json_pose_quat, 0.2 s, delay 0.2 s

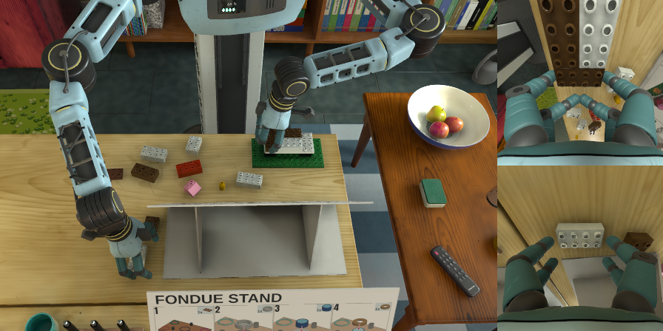R 584 -341 32, 6 20 -98, -96 28 0, 73, tips 18 -44 132, 19 45 131, -19 44 131, -19 -44 131. L 344 -1 74, -5 -20 -98, 98 -21 0, 58, tips 18 36 130, 19 -39 131, -19 -7 125, -19 6 124. Base. Camera 1024 -238 1001, -54 16 -83, 23 97 4
{"right": {"position": [0.584, -0.341, 0.032], "rotation": [0.084, -0.595, 0.797, 0.065], "gripper": 0.073, "thumb": [0.018, -0.044, 0.132], "index": [0.019, 0.045, 0.131], "middle": [-0.019, 0.044, 0.131], "ring": [-0.019, -0.044, 0.131]}, "left": {"position": [0.344, -0.001, 0.074], "rotation": [0.064, 0.772, 0.627, -0.081], "gripper": 0.058, "thumb": [0.018, 0.036, 0.130], "index": [0.019, -0.039, 0.131], "middle": [-0.019, -0.007, 0.125], "ring": [-0.019, 0.006, 0.124]}, "base": [0.000, 0.000, 0.000]}

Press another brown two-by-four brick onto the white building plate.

{"right": {"position": [0.583, -0.342, 0.025], "rotation": [0.085, -0.595, 0.797, 0.064], "gripper": 0.051, "thumb": [0.018, -0.033, 0.132], "index": [0.019, 0.033, 0.131], "middle": [-0.019, 0.033, 0.131], "ring": [-0.019, -0.033, 0.131]}, "left": {"position": [0.343, 0.000, 0.073], "rotation": [0.066, 0.772, 0.627, -0.083], "gripper": 0.085, "thumb": [0.018, 0.052, 0.131], "index": [0.019, -0.052, 0.131], "middle": [-0.019, -0.038, 0.130], "ring": [-0.019, 0.038, 0.131]}}
